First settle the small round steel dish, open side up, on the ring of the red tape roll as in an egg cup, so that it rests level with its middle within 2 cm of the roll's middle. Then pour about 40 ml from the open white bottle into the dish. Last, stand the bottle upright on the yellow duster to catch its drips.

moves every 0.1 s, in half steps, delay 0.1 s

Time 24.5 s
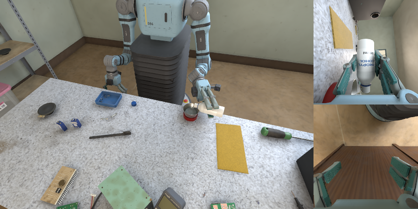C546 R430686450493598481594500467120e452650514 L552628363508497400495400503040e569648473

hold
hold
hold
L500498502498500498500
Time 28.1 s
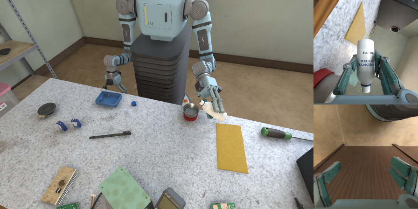C546 R430686450493598481594500467120e452650514 L555628361508521403547413485040e573644465

L518488476506486536500
L516490474506488534500
L516492474508488534500
L514494472508488534500
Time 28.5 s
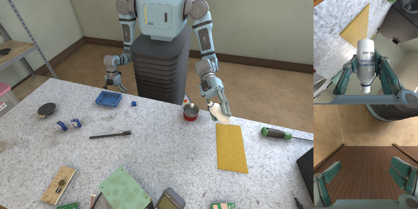C546 R430686450493598481594500467120e452650514 L559626355511528405569428487040e575641458

L512496468506486534500
L512498468506486532500
L512500468508488534500
L510502466508488534500
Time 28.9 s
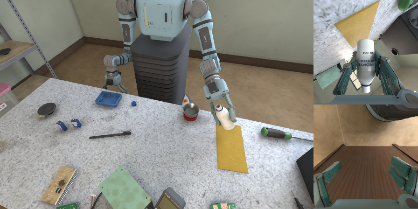C546 R430686450493598481594500467120e452650514 L561626349512536407585448491040e575636450

L510504464506488534500
L510504466506488534500
L510504466506488536500
L510506466508488534500
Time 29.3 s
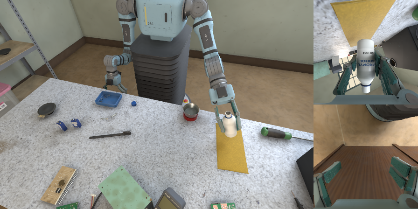C546 R430686450493598481594500467120e452650514 L564627341510543410596472497040e574631444

L510510468508488532500
L510514472506488530500
L508520480504492524500
L506526486502494516500
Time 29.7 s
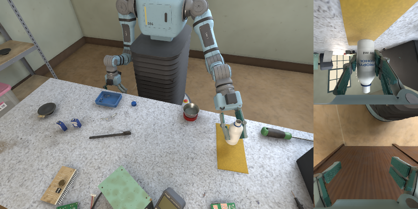C546 R430686450493598481594500467120e452650514 L566629334507549413600495505040e573626438

L502526494
L500522500
hold
L500506502
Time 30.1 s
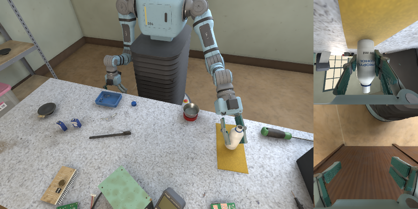C546 R430686450493598481594500467120e452650514 L567634333506550414600500507040e573626438

hold
hold
hold
L500500500500500500535
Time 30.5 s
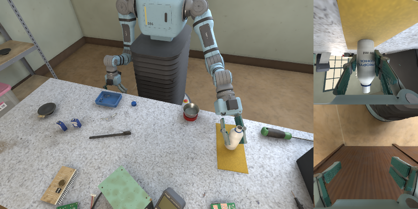C546 R430686450493598481594500467120e452650514 L567635333506550414600499507040e573626438

hold
hold
L498498500
hold
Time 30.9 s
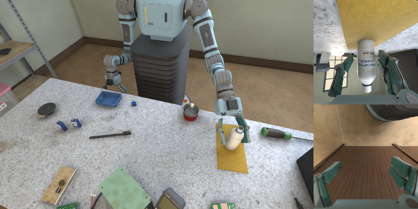C546 R430686450493598481594500467120e452650514 L567635333506550414600499507074e573626438

hold
L500496506500500500503
L500490518
L500480534500500500508
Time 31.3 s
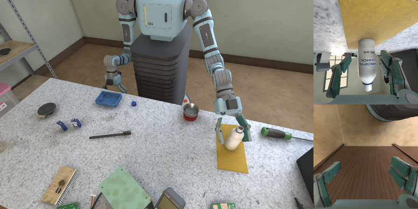C546 R430686450493598481594500467120e452650514 L566634334506550414600499507078e573626438

L497466548
L497456552500500500504
L497450550
L498456538
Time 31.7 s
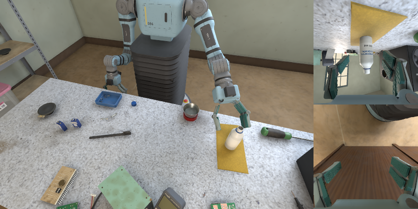C546 R430686451494598481594500467120e452650514 L566626344507549413600499507088e578628442

L498466528
L500478516
hold
hold
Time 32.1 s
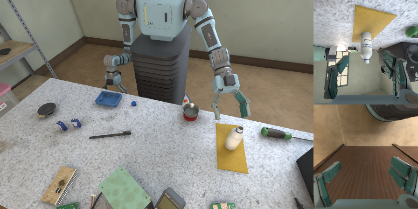C546 R430686450493598481594500467120e452650514 L565620349506550413600499507088e582627443

hold
hold
hold
hold
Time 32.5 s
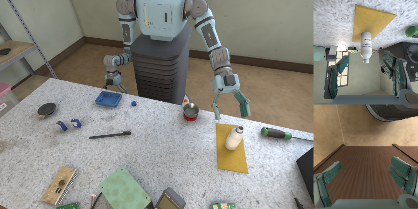C546 R430686450493598481594500467120e452650514 L565620349506550414600499507088e582627443

hold
hold
hold
hold
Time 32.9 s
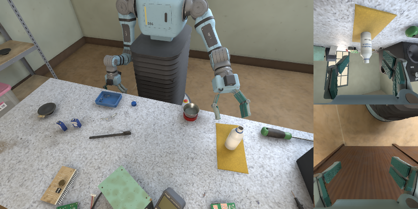C546 R430686450493598481594500467120e452650514 L565620349506550414600499507088e582627443

hold
hold
hold
hold
